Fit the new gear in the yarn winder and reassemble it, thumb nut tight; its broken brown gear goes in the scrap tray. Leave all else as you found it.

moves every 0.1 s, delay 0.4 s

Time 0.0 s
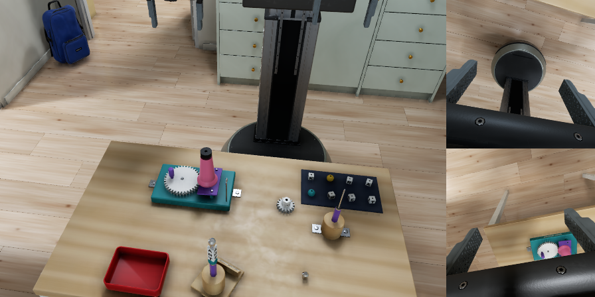C544 R471620488500600500599500488110e441522538 L571607467500600500401500512110e620509506

hold
B504500500
B513500500
B526500500
B539500500
B550500501
B557500501
B562500501
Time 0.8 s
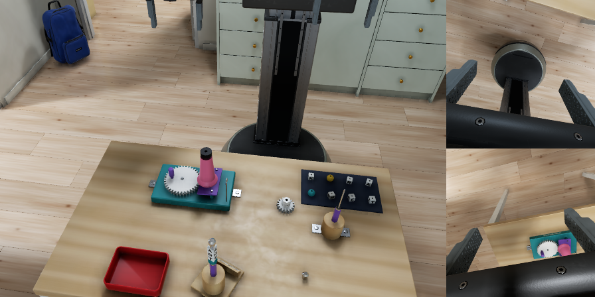C544 R470619485500600500599500488110e440522532 L571607463500600499401500512110e619509501

B564500500
B564500500
B560500500
B552500501
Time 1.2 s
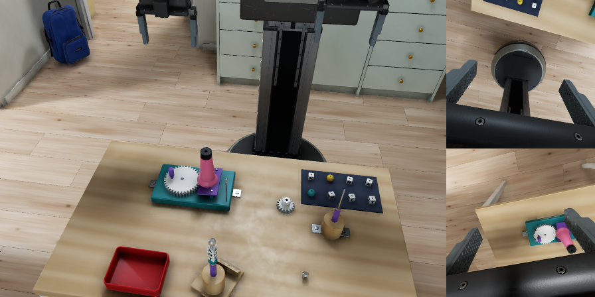C544 R467620460500600500599500488110e437522509 L568608439500600500401500512110e616510478

B543500501
B531500500
B519500500
hold
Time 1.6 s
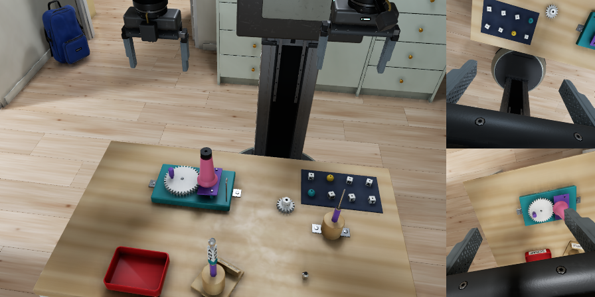C544 R464620434500600501599500488110e434522484 L565608413500600500401500512110e614510453

hold
hold
hold
hold
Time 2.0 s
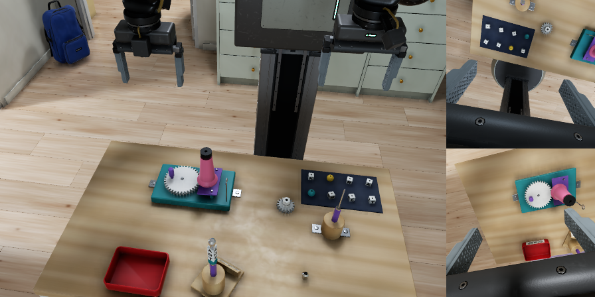C544 R463620425500600501599500488110e433522475 L564608404500600500401500512110e612510444

hold
hold
hold
hold
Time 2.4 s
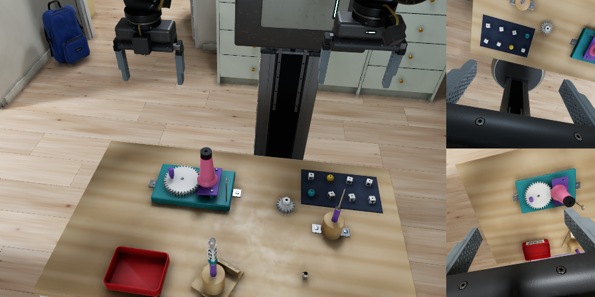C544 R464620426500600500599500488110e433522475 L564607405500600500401500512110e613509444

hold
R498499500
R494497501499501500500
R490495502498503500500
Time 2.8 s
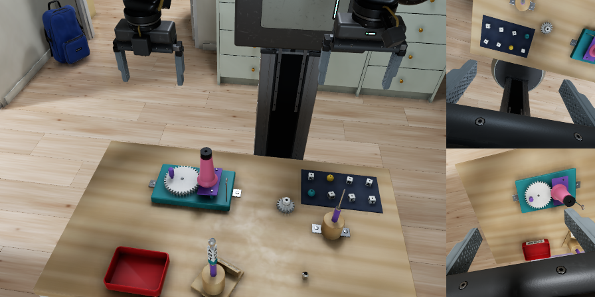C544 R464620426500600500599500488110e433522475 L564607405500600500401500512110e612509444

R487494503498504499500
R484493504498504499500e492500517
R481492504497504499500e491499522
R479492506497505498500e489501525
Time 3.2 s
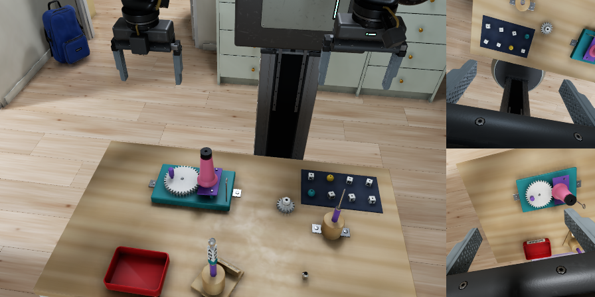C544 R462619426500600499599500487110e432522477 L564608405500600500401500512110e612510444

R477491508496506498500e486503528
R475492510496506497500e484506531
R475493511496506496500e484508532
R474494512496506496500e483511534
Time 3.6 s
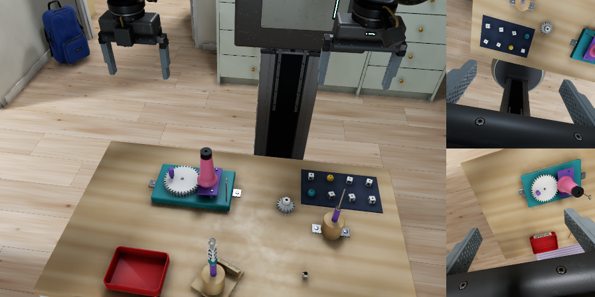C544 R454616427502600495598497481110e428522485 L564608405500600500401500512110e612510444

R475495514495506495500e482514536
R476498515495506494500e480519538
R478501516495506493500e481523536
R480504515495505492500e481527535
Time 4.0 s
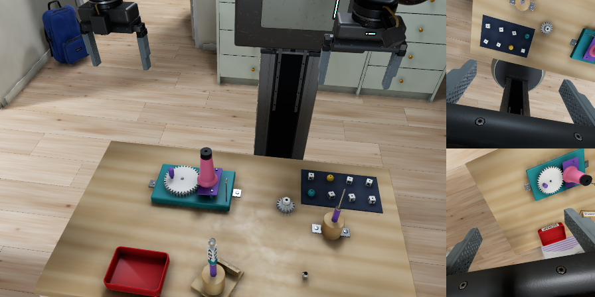C544 R444613432507599489596490473110e421526498 L564608405500600500401500512110e613510444

R484507514495503491500e481530533
R488511513495502490500
R493514511495501489500
R498517508495499488500
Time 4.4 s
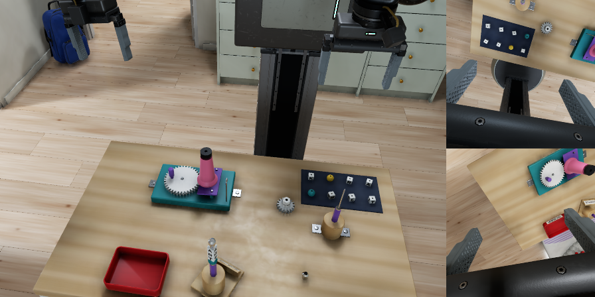C544 R435613438516597481592478466110e413535514 L564608405500600500401500512110e613510444

R503519504495497488500e483544514
R509520500495496488500e483548508
R515519497495494488500e485549500
R521519493495491488500e486549493
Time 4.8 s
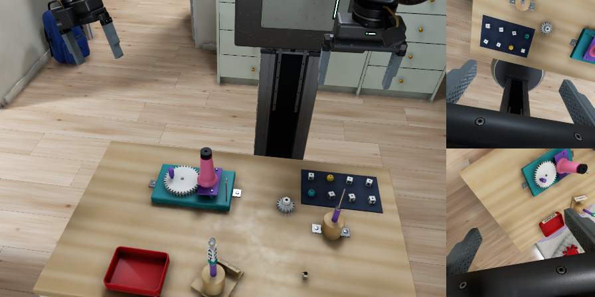C544 R431618442531591473586461468110e405551525 L564608405500600500401500512110e613510444

R525518490495489489500e488547486
R530515487495487490500e489544479
R533513484495485491500e491541471
R536510483495484493500e494536466
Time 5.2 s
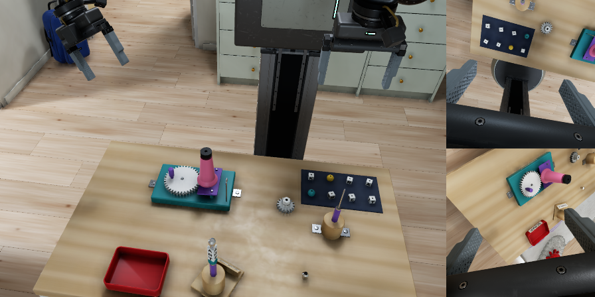C544 R437626441548582470580445478110e398570526 L564608405500600500401500512110e613510444

R536509483495484495500e496531463
R535507483495484497500e499521461
R532507484496484499500e501512459
R527507486497485502500e503504460
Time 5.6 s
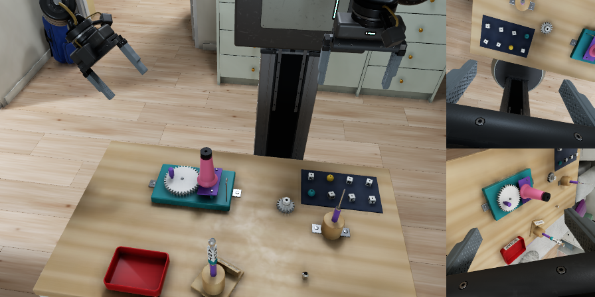C544 R449632436564573476575434498110e395587514 L564608405500600500401500512110e613510444

R523507487497485504500e505498461
R518508488497486506500e505492463
R514508489497487508500e508487466
R510507490498489510500e507482468
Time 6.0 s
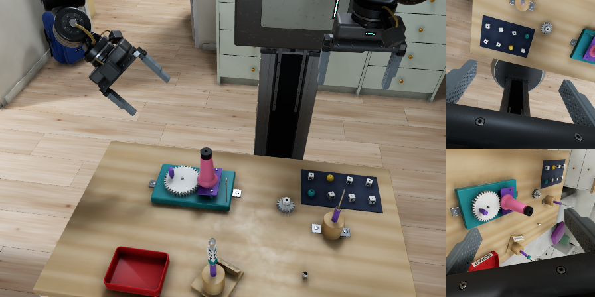C544 R462635429569571487572433518110e396593498 L564608405500600500401500512110e612510444

R505506490498489511500e509480469
R500504491498490512500e508476474
R496503492498490512500e510472477
R493501493498491513500e511472479
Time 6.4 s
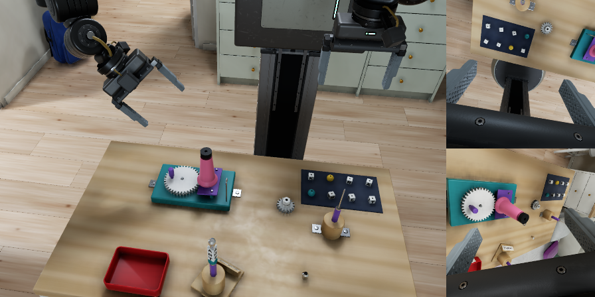C544 R469638425563577497573441535110e398588484 L564608405500600500401500512110e612510444

R489499493498493514500e511470483
R485497494498494514500e511469487
R482496494498494514500e511469490
R481494495498495513500e512470492
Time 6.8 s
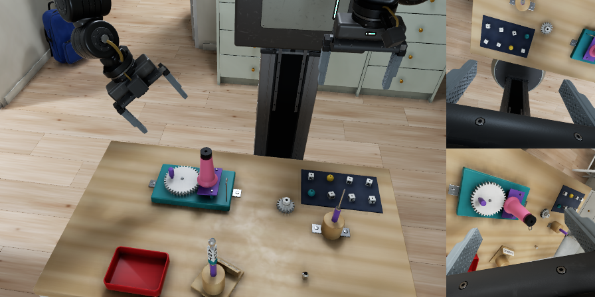C544 R467639421550587502576455547110e403578474 L564608405500600500401500512110e612510444

R480492496498496513500e512470495
R478491496499497513500e512470496
R478490497499498512500e511473498
R478489498499498511500e510475500
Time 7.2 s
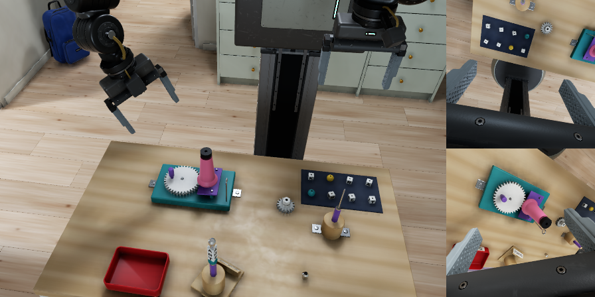C544 R461638419532595503579472554110e407566470 L564608405500600500401500512110e612510444

R480489499499499510500e509478502
R481490499499499509500e509480502
R483490499499499508500e508483502
R486491500499500507500e507485503
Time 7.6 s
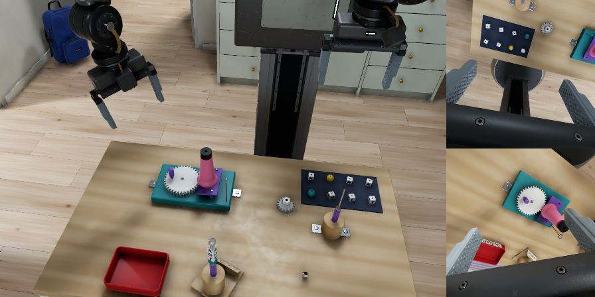C544 R452634417516599502581486558110e411555469 L564608405500600500401500512110e612509444

R488492500499500506500e505488503
R490494501500500504500e504491502
R494496500500500503500e503494501
R497497500
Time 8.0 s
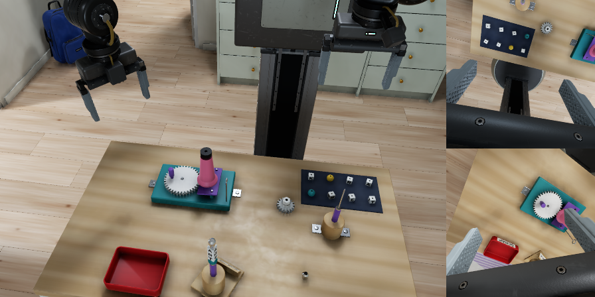C544 R445630417505600501581496558110e414547470 L564608405500600500401500512110e612510444

hold
hold
hold
R513504499500500500460
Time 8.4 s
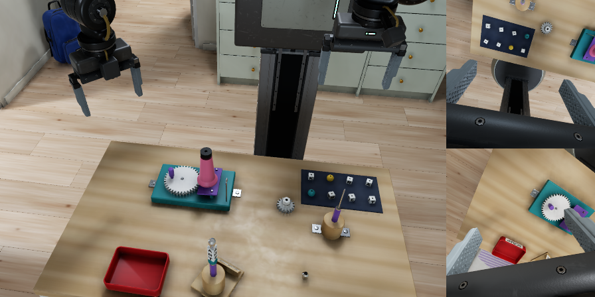C544 R442628417500600500581500558110e416545471 L564608405500600500401500512110e612510444

R527508497500500500460
R543512494500500500460
R552513493500500500460e522496469
R558515493500500500460e528495465
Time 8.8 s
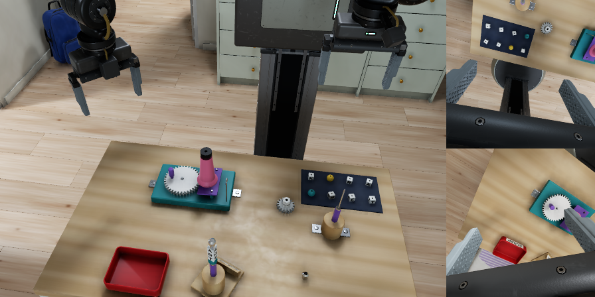C544 R443628417500600500581500558110e416545470 L564607405500600500401500512110e612510444

R560515493500500499467e531497463
R560516493e534501462
R557515493e536502463
R549515494
